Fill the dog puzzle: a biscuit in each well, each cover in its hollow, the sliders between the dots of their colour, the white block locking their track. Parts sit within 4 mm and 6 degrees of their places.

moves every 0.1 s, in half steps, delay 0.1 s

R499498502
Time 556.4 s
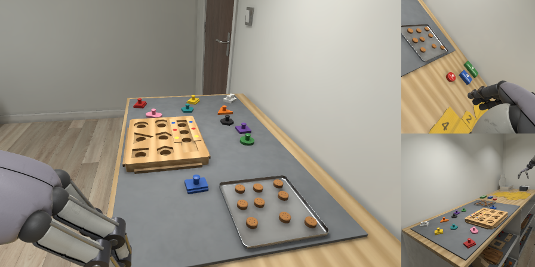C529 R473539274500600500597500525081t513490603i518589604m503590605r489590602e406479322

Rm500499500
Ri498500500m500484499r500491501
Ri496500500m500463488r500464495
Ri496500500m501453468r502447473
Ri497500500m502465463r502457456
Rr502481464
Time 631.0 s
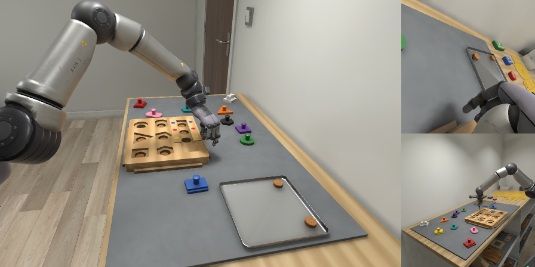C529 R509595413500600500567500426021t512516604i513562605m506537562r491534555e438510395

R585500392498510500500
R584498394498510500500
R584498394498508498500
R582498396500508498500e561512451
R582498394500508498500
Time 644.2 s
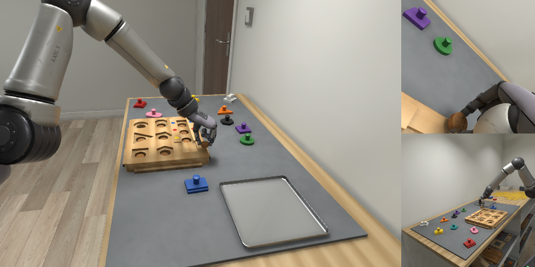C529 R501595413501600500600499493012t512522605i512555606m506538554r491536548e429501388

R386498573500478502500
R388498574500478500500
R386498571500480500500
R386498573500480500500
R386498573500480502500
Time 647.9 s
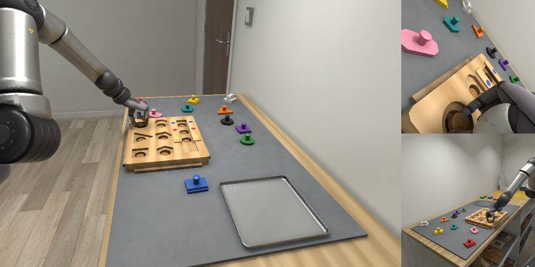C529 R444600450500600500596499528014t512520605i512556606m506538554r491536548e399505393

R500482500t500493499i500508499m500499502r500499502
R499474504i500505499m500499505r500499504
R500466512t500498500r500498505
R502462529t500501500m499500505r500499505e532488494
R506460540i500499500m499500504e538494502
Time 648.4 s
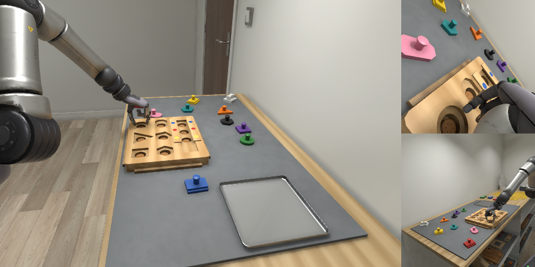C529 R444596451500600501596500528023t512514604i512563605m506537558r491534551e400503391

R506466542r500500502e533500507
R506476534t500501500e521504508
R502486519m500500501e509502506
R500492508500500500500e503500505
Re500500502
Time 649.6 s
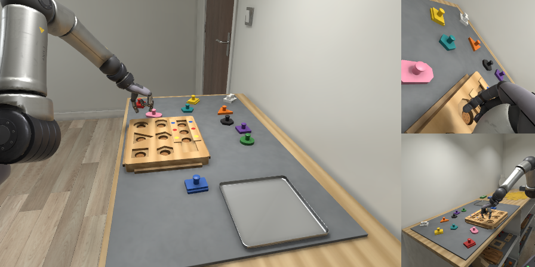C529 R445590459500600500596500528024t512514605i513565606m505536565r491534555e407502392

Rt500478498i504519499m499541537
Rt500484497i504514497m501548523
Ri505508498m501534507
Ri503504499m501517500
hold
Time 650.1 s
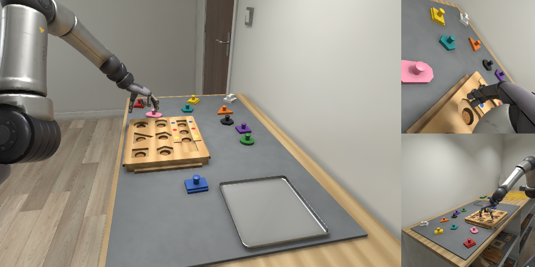C529 R445590459500600500596500528081t512490603i519588604m505586606r491534555e407502392

E498500
E486500
E462500
E430500
E398500
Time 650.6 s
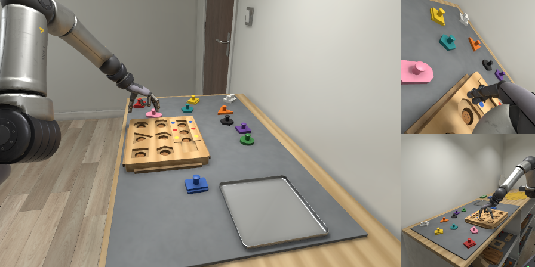C529 R445590459500600500596500528081t512490603i520589604m505589605r491534555e407502392

E371500
E351500
E341500
E340500
E348500
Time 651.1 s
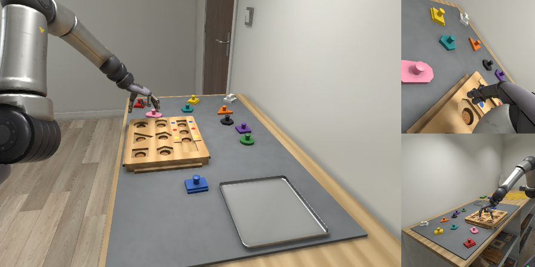C529 R445590459500600500596500528081t512490603i520589604m505589605r491534555e407502392

E366500
E392500
E425500
hold
hold
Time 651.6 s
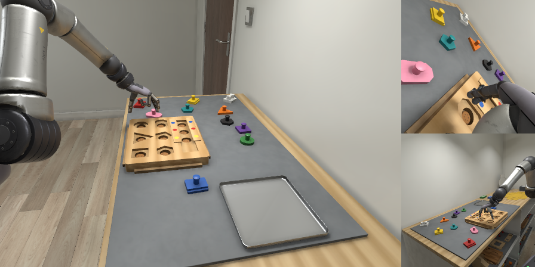C529 R445590459500600500596500528081t512490603i520589604m505589605r491534555e407502392

hold
hold
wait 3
R499500504500494500500t500512501i500491501m500493500
R500502513500488500500t500517501i500485501m500488500
R502502521500476500500t500515501i500487500m500488500
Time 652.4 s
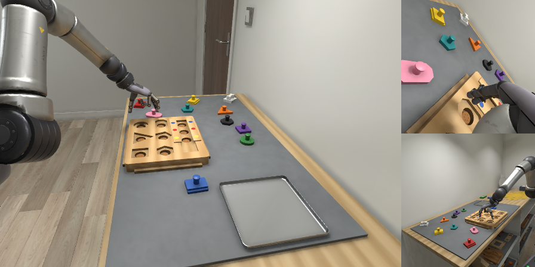C529 R445590459500600500596500529081t512492604i520586605m505588605r491534555e407502392

R503504530500468500500t500513500i500489500m500488500
R506506546500464500500t500507500i500495500m500488500
R508508561500462500500t500505500i500495500m500495500
R511510579500462500500i500496500m500495500
R511512585500460500500t501503500i500498500m500499500
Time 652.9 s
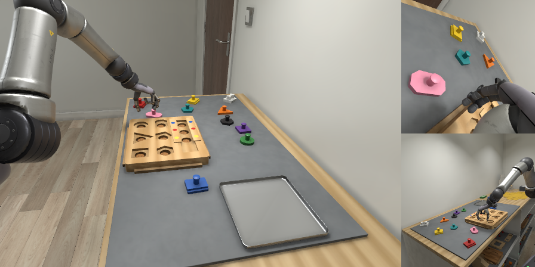C529 R447591467500600500587500550046t512511604i520570605m505569605r491534555e412504395

R509512576500464500500t501507500i500497500m500497500r500500498
R507508563502468501500t500501500i500499500m500499500r500500501
R505506545502476501500t500498500m500499500
R505502531
R503502518
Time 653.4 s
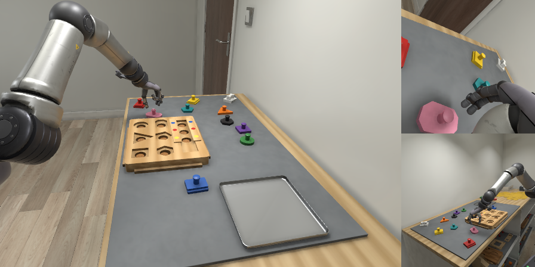C529 R449594483500600500571501571040t513514604i520567605m505567605r491534555e424512402

hold
hold
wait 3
R496496499
hold
hold
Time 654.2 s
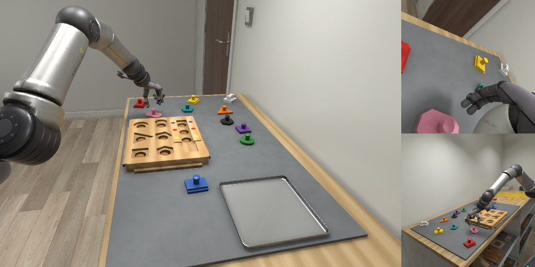C529 R449594486500600500569500572042t513512604i520567605m505567605r491534556e425514403

hold
R498510499t500504500i500496500m500496500
R498524499501498498500t500512500i500488500m500488500
R498534499i500488500m500488500
R498534499t500511500i500488500m500488500
R499530497t500503500i500494500m500495500
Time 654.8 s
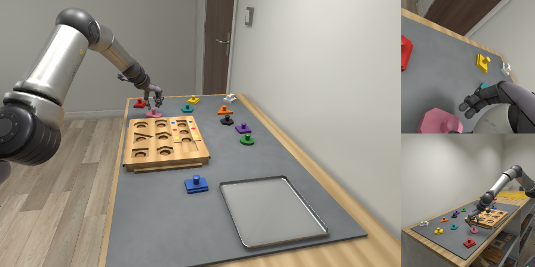C529 R449597486500600500569500573023t513521604i520557606m505557605r491534556e424515404

R499522497t500503500i500496500m500496500
R499516497t500502499i500499499m500499499r500500499
R498510499t500505499i500498499m500498499r500500497
Rt500505499i500497499m500496499
Ri500496499
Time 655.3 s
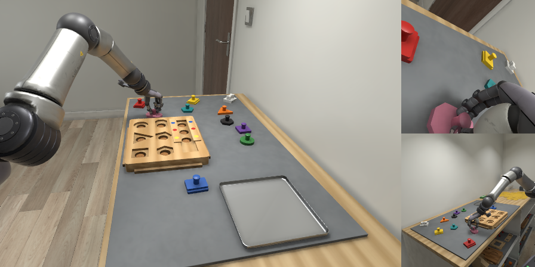C529 R449603486500600500568500573012t513526604i520551605m505551605r491534555e423518406

Rr500500498
Rt501504499r500500498
R498492499t501505499i499498500r500500498
R498486499r500501498
R498472499e512488489
R499460497
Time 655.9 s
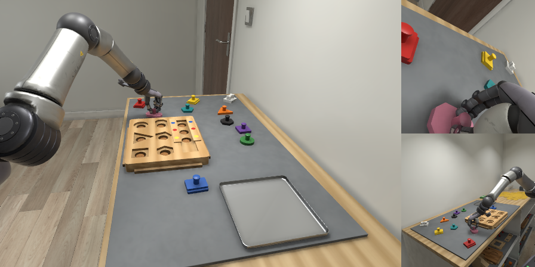C529 R449602486500600500568500573010t513527604i520550605m505550605r491534550e423517406

R499454497
R497456497t500503499
R496468499m500498499
hold
Rr500500501
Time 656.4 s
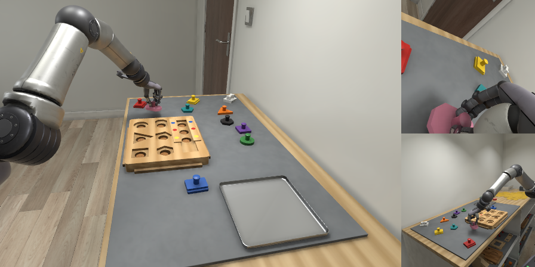C529 R449594486500600500568500573010t513526604i520549605m505550605r491535550e425514403

Rt500505499
R499498497r501500500
R499498497500502500500r500500499
R500492494498508499500
R501488490497516501500
R505486483495528503500
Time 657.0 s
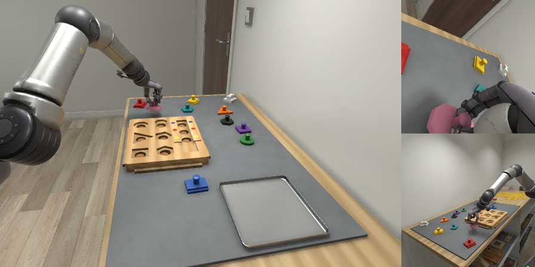C529 R449593486500600500570500572010t513527604i520549605m505550605r491535550e425513403

R510488476492536504500
R515492467492542504500
R518494457492544504500t500503499r500500501
R521496448492544506500
R525496441494544506500
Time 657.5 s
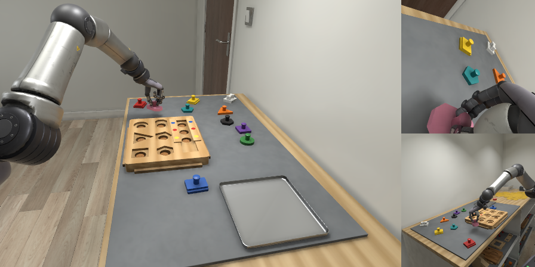C529 R452591480497600495586505551010t513527604i520549605m505550605r491535550e422513402

R526498439494544506500t500504499e509484484
R526498437494544506500t500505499e511484485
R526498437493542508500r500500499
R526498439495544509500
R524498445495544509500
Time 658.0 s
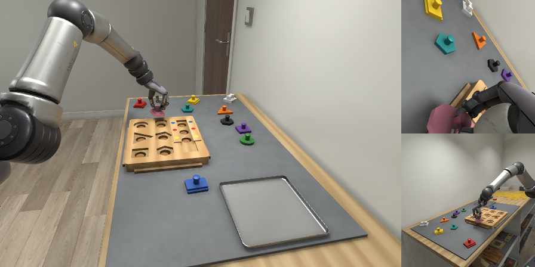C529 R458591467489599493597512519010t513527604i520549605m505550605r491535550e424509399

R521498454496544507500
R516498461496542507500
R512500468498538508500
R508502475498528506500
R507502479499516504500
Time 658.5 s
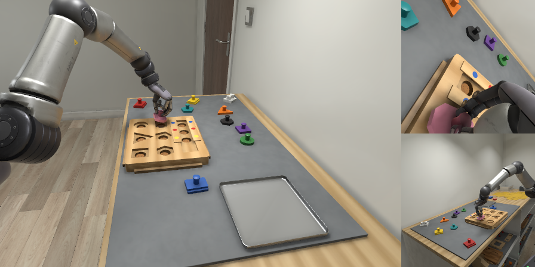C529 R462591457481598495597519486010t513527604i520549605m505550605r491535550e426508398

hold
Rt500503499i500498499r500500501
hold
R498498499
hold
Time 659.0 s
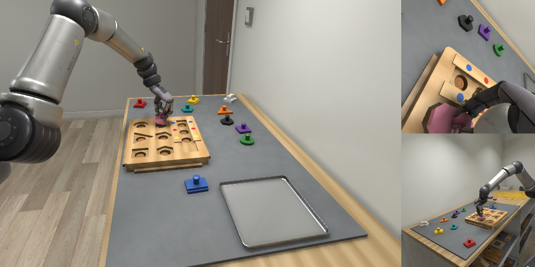C529 R463592454478598496596520479010t513526604i520549605m505550605r491535550e427508397

R498500499t501505499m500497499r500500499
R498506499498502499500
R498512499496504501500
R498514499
R500510500
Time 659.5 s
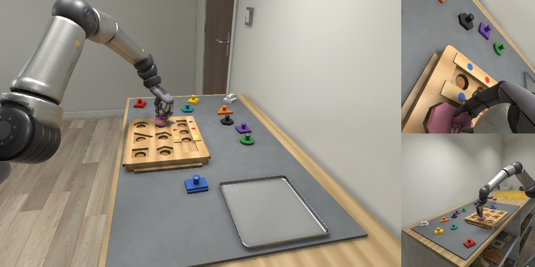C529 R463593454478597495595520478010t513527604i520549605m505550605r491535549e427509398

R504506501500502500500
R506502500501502498500
R503502499504500487500
R494502498506500475500
R489504496508500467500
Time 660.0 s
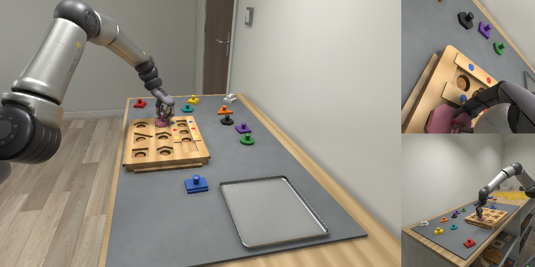C529 R464595455482598496596517477010t513526604i520549605m505549605r491535549e426510400

R486508498506500466500
R489510496506500475500
R490512497503500484500e468508507
R492508498502500492500e489504503
hold
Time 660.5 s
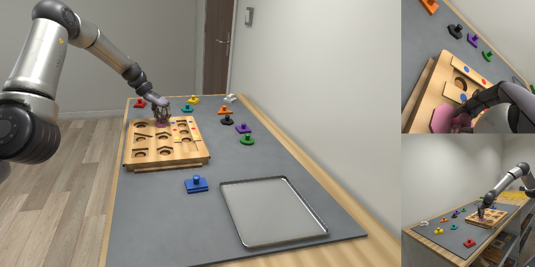C529 R463597454501600500597499477010t513526604i520549605m505549605r491535549e414511402

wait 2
Rt500503499m500498499
R498498499t500501500i500499500m500499500
Rt500499500i500501500m500501500
R498496499t500498500i500502500m500502500
R498490499t500497500i500504500m500504500
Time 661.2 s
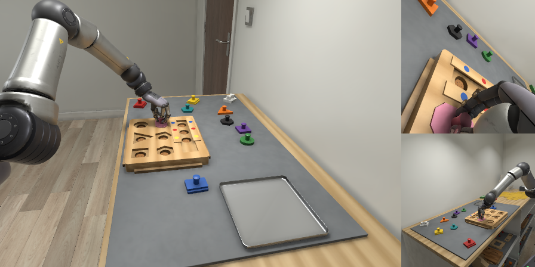C529 R462597454502600500597498477011t513526604i520550605m505550605r491535549e413511402

R501480498t500496500i500505500m500505500
R505468497t500488500i500513500m500513500r500499503
R518460495500498500500i500513500m500513500r500499504
R550464487500492500500r500499504
R586476479500486500500r500500503
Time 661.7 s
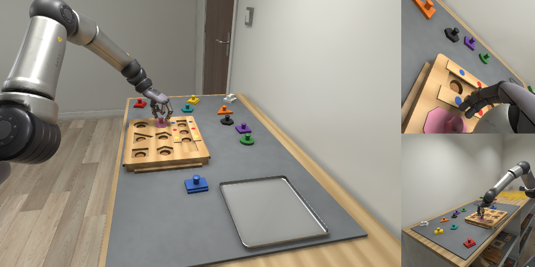C529 R464593454502600500597498477034t513516605i520562605m505562605r491534552e414509400

R613488473500480500500
R624496472500476500500
R627498471500474500500r500500501e587498477
R627498471500472500500e593502471
R627498471500472500500e596508467
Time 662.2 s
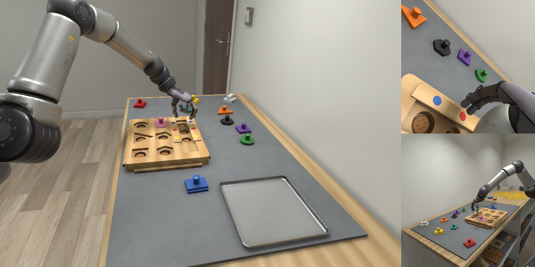C529 R487590449501600500600499492041t513513604i520566605m505566605r491534555e428507396

R627498471500472500500e596516463
R627496471500472500500e599522460
R627498471500472500500e600532454
R629498471500472500500e602542450
R624500472501472498500e600554448
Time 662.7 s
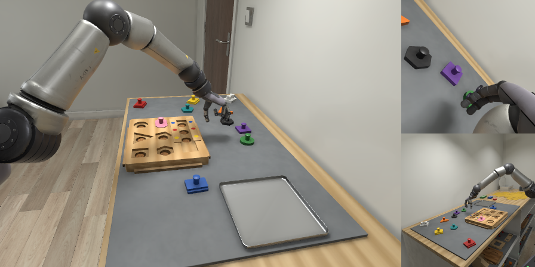C529 R516590443500600500599500514041t513512604i520566605m505566605r491534555e450510387

R615504473501474498500
R600510477501478498500
R571516482500486500500
R542520488500492500500
R518514495
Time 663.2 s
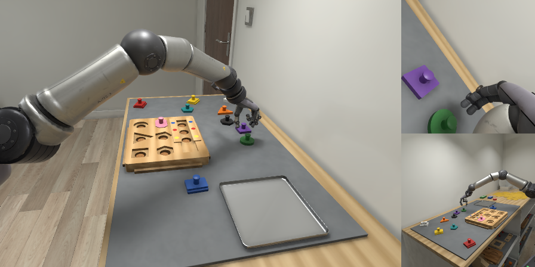C529 R540592438500600500595500532041t513512604i520566605m505566605r491534555e469523378

hold
hold
hold
R498510499t500504500i500496500m500496500
R497524501t500512500i500488500m500488500
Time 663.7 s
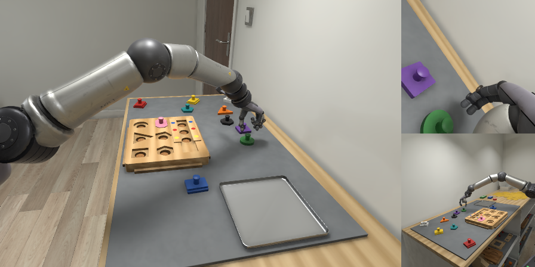C529 R543594437500600500594500533041t513513604i520566605m505566605r491534555e470526378

R497534501t500512500m500488500
R497536501t500511500i500489500m500489500
R497530501t500502499i500499499m500498499
R498524499t500504499i499498500m500498499r500500498
R498516499
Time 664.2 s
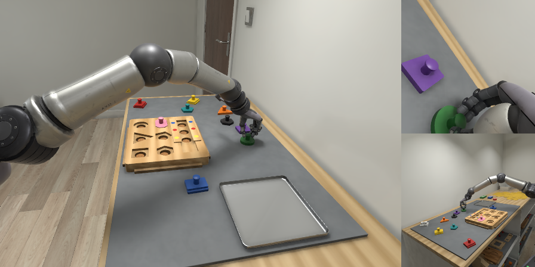C529 R543601438500600500594500533017t513524604i520554605m505554605r491534555e471529380

R498510499t500504499i500497500m500497499r500500497
Rt500503499
Rm500498500r500500498
R498498499t500501500m500499500r500501498
hold
R498492499
R498486499
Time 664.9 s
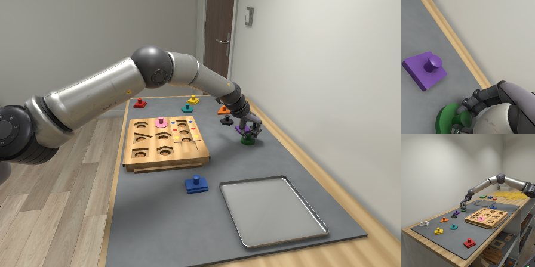C529 R543603438500600500594500533012t513527603i520552605m505552605r491534551e471530380

R498472499
R498460499
R498452499
R498454499
R499468497
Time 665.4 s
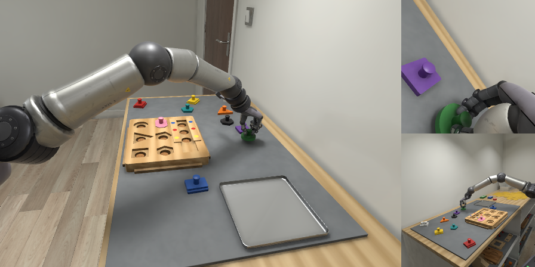C529 R543597438500600500594500533012t513527604i520552605m505552604r491535551e470528379

hold
hold
Rt501502500
hold
R496496501m500499500
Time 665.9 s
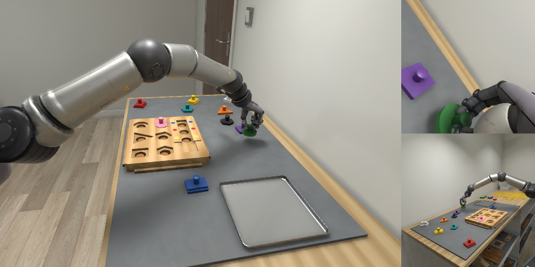C529 R543593437500600500594500533012t513527604i520552605m505552605r491535551e470526378

R494482500i499498500
R485466502m500498500
R456458505499500502500
R422460509498500506500t500503499e468444490
R393472512496500507500i500498499e454434494
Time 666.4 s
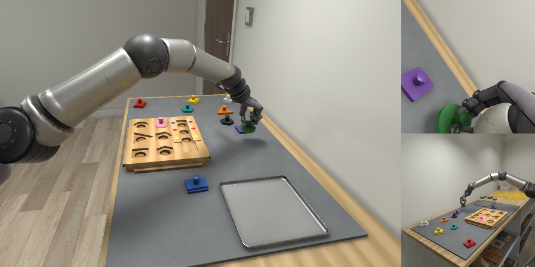C529 R540589438500600500594500533011t513527604i519551605m505551605r491535551e468523378

R376486513496500507500e443434501
R369496515496500507500e434438509
R367500515498500508500t500504499m500498499e432446510
R367498517498500508500e432452510
R367498517498500508500i500497499r500500499e432458510
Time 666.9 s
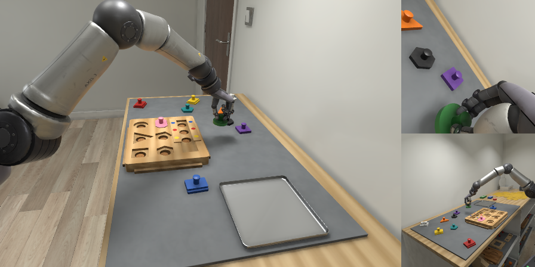C529 R514586441495600498594506533011t513528604i520551605m505551605r491535551e455508378

R367498517496500507500e434464511
R367500517496500507500m500498499
R367500515496500507500
R367500517498500508500
R367498517498500508500
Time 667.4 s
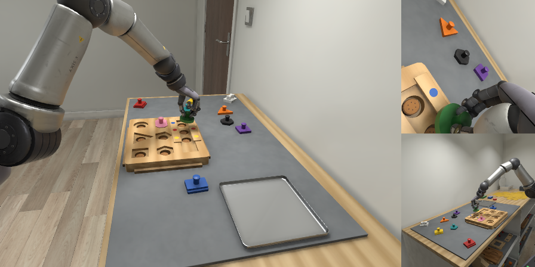C529 R485586445490599495594511533010t513528604i520551605m505551605r491535550e439500381

R367498517498500508500e444486505
R367498517498500508500
R371502516498500508500
R389512513496498507500
R413524510
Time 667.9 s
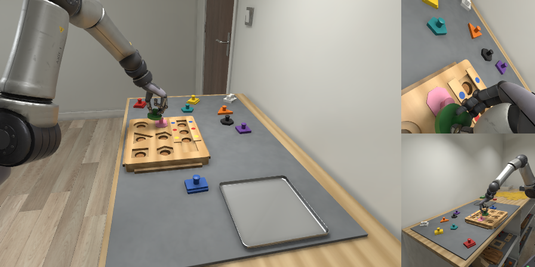C529 R455586449485599494593517532010t513528604i520551605m505551605r491535550e425497382

R446532506499500504500
R474530502
R490520499499500502500
R498508499
hold
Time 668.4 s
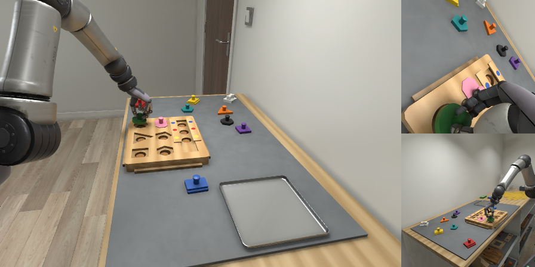C529 R444592450482598492593520532010t513528604i520551605m505551605r491535550e419498386

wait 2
R498498499
hold
R500500500498500499500
R502502501496500501500
R502508501
R500510500
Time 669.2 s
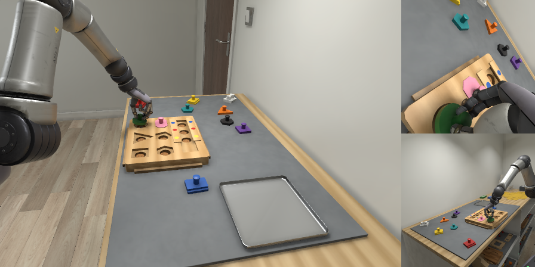C529 R444593450482598490592520532010t513528604i520551605m505551605r491535550e420499387

R498510499
R498508499
R502506501
R508502500501500498500
R504502499504500489500e480502504
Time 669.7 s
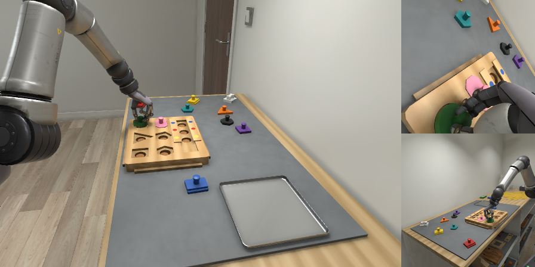C529 R444595450481598490592521532010t513528604i520551605m505551605r491535550e420500389

R496502499507500479500
R490506497508500473500t500505499i499499500
R490506497510500474500t500506499
R490510497508500482500
R490510497504500487500
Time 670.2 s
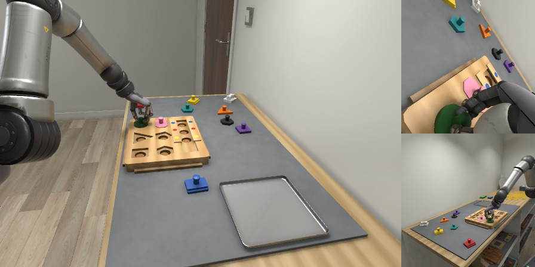C529 R444596450495600494594507533010t513527604i520551605m505550604r491535550e409501390

hold
Rt501504499
hold
Rt501504499
hold
Rt500503499
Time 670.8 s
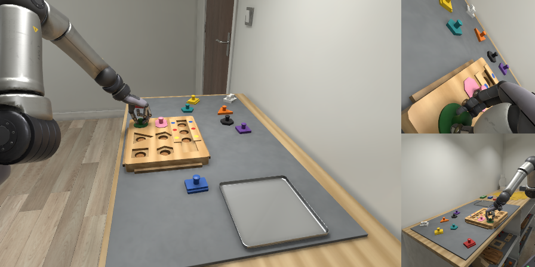C529 R444597450501600496594500533010t513528604i520551605m505551604r491535550e403502391

Rt500501500i500499500m500499500
R498500499t500499500i500501500m500501500
R498498499t500498500i500502500m500502500
R498496499t500497500i500504500m500504500
R498490499t500496500i500505500m500505500
R499482497t500488500i500512500m500512500r500499503
R503470497t500488500i500511500m500511500r500499504
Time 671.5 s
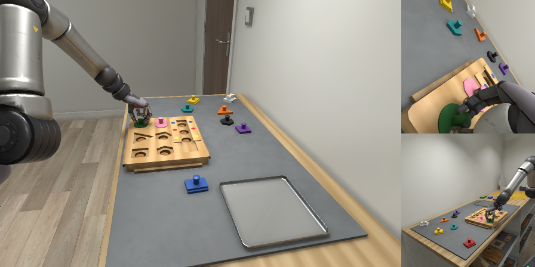C529 R443597450501600496594501533019t513524604i520556605m505556605r491535550e403502391

R513462498500502500500r500499504
R544464495502506501500m500504501r500500503
R576474491502510501500t500498500
R604486489502514501500e562496503
R619494487502518501500e570504512
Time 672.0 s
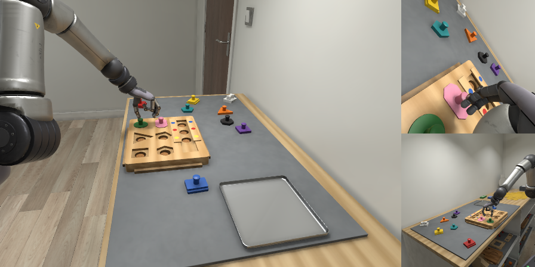C529 R452590449500600497596501529041t513513604i520566605m505566606r491534555e408499388

R624498487500520500500e571510514
R624498487501520498500e569514513
R622496486503520499500
R622496484503522499500
R622496484503522499500
